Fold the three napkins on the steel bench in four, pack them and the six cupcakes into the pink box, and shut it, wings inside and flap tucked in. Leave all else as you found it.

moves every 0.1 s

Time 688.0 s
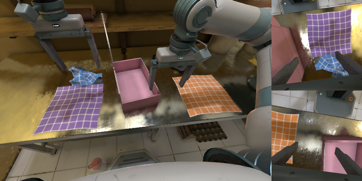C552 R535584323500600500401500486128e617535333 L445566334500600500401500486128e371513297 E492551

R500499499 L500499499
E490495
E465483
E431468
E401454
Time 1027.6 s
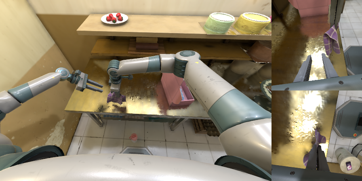C555 R469656348492600500494499400003e558573337 L436658365571569511516499401035e355590282 E503554

hold
hold
hold
R502499490500501499500 L499498498500499501500
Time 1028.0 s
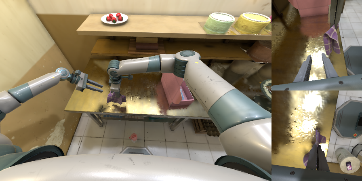C555 R469656348492600500494499400003e558573337 L436658365571569511516499401035e355590282 E503554

R504499479500503499500 L498497496
R507499466500504498500e502500500 L496495495500498502500
R509499458500506498500e503501500 L495495494500498503500
R510499452500507498500e502501500 L494494493500497504500
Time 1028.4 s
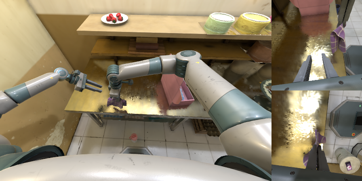C555 R471656337494600500489500401003e559573337 L435657364569571512518499402035e353589281 E503554

R511500448499507498500e500505499 L493494493500497504500
R511500446499507497500e498505499 L493494493500497504500
R510500446499507497500 L492494493500497504500
R510500449499507497500 L493494493499498504500
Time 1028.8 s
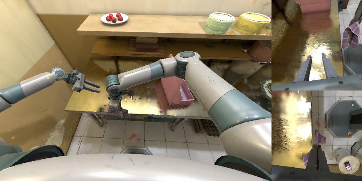C555 R475656320497600501480500402003e559574337 L432655362565574514521500402035e351585278 E503554

R509500454499507498500 L494494493499498503500
R508500463499506498500 L495495495
R506499472 L497497496500499502500
R504499483500502499500 L499498497
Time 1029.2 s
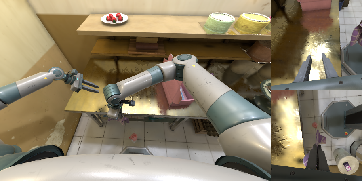C555 R477657308499600500474500403003e557577337 L430654361563576515523500403035e349583277 E503554

R502499491
hold
hold
hold
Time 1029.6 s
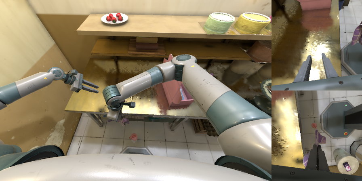C555 R477657307500600500474500404003e556577336 L430654360563577515523500403035e349582277 E503554

hold
hold
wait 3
B500498500
B500494502
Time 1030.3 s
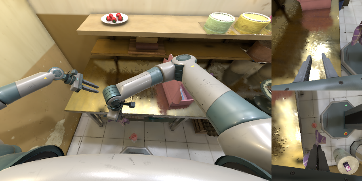C555 R477657307500600500474500404003e556577336 L430654360563576515523500403035e349582277 E503554

B499487505
B498480508
B498472510
B498465512
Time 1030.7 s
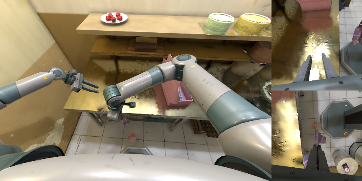C555 R478657307500600500474500404003e557577336 L431654360563576515523500403035e350582277 E503554

B497457515
B496451518
B496446520
B497442521
